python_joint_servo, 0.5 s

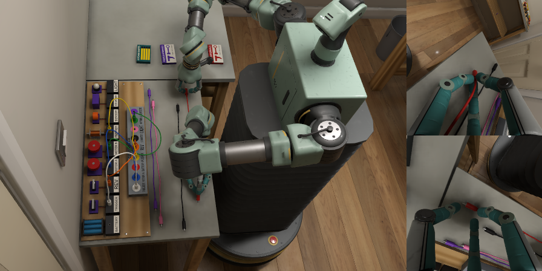R joints 68 55 -94 132 -147 103 137, 339 -246 40, 0 -5 -100, 1 100 -5, 29, tips 0 -37 147, 13 7 146, -13 8 147. L joints 79 3 -126 108 -149 139 147, 335 172 31, 4 79 -61, 3 61 79, 3, tips 0 12 147, 6 -5 146, -6 -5 146. Torso joints 389. Base. Camera 534 718 1297, -16 -51 -85, -99 10 12
right.servo_j([1.195, 0.957, -1.637, 2.310, -2.559, 1.804, 2.399])
right.gripper.move(0.029)
right.move_thumb(0.000, -0.037, 0.147)
right.move_index(0.013, 0.007, 0.146)
right.move_middle(-0.013, 0.008, 0.147)
left.servo_j([1.387, 0.050, -2.204, 1.879, -2.607, 2.432, 2.558])
left.gripper.move(0.003)
left.move_thumb(0.000, 0.012, 0.147)
left.move_index(0.006, -0.005, 0.146)
left.move_middle(-0.006, -0.005, 0.146)
torso.move(0.389)
base.move(0.000, 0.000, 0.000)

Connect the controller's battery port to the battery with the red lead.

right.move_index(0.013, 0.008, 0.146)
left.servo_j([1.415, 0.158, -2.070, 2.019, -2.612, 2.378, 2.594])
left.gripper.move(0.000)
left.move_thumb(0.000, -0.002, 0.140)
left.move_index(-0.009, 0.006, 0.135)
left.move_middle(0.010, 0.006, 0.135)
